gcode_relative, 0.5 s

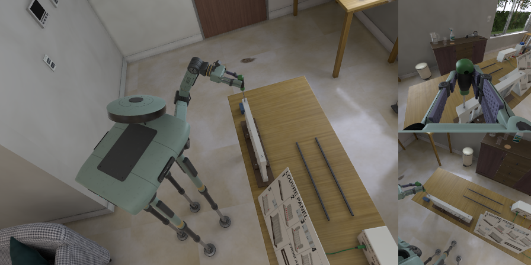R 585 -241 1218, 12 -93 -34, -99 -13 0, 32. Base. Camera -255 -758 2170, 40 47 -79, 47 -84 -26

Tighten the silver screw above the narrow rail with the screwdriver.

G91 G1 X3.1 Y-0.1 Z-0.1 A-0.4 B-0.2 C-18.6 S0.0
